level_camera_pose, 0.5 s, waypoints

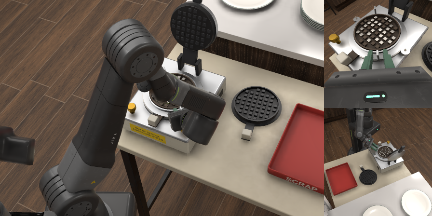R -50 1171 915, -23 61 76, 96 1 29, 26. Base. Camera 2047, -7 78 62, 100 9 0
R488793479477561576596501529026 B500500500

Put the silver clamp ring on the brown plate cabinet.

R488791479477561576596501529000
